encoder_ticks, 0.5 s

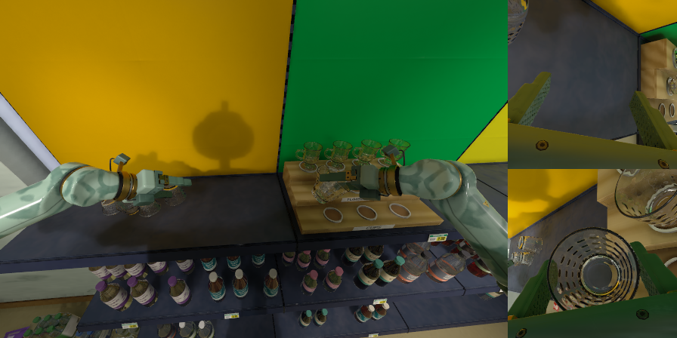R joints 14 52 -2 123 -126 75 12, 455 -257 173, 61 58 -54, 22 -78 -59, 79. L joints 59 66 -64 117 -116 48 39, 486 203 144, 54 -57 -62, -15 -79 60, 86. Torso joints 646. Base. Camera 99 -5 499, 80 -5 -60, -6 -100 0
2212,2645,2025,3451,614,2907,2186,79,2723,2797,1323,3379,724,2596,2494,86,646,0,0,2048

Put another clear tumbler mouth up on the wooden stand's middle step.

2231,2802,2017,3374,635,2949,1985,69,2761,2812,1255,3312,681,2572,2282,86,646,0,0,2048
